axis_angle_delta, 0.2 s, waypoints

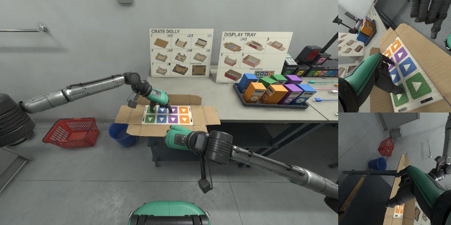R 388 -29 16, 57 -9 -82, 15 99 0, 59, tips 15 -5 125, 15 96 127, 6 43 74, -10 40 66, -22 39 60. L 551 40 16, 16 0 -99, 2 100 0, 56, tips 11 1 125, 14 -97 126, 6 -44 68, -10 -41 60, -22 -40 55. Base. Head 0 38. Camera 155 0 437, 68 0 -74, 0 -100 0

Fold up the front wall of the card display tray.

right position: 0.2 0.0 -0.1; rotation: -0.07 0.91 -0.42 0.4; gripper: 5.9; thumb: 0.1 0.0 0.0; index: 0.1 0.3 -0.1; middle: 0.0 0.0 0.1; ring: 0.0 0.0 0.0; little: 0.0 0.0 0.0
left position: -0.1 0.3 -1.5; rotation: 0.64 0.75 0.15 1.2; gripper: 4.1; thumb: 0.4 -0.2 0.1; index: 0.2 0.5 0.1; middle: 0.0 -0.1 -0.3; ring: -0.1 -0.1 -0.2; little: 0.0 0.0 -0.1
base: 0.0 0.0 0.0
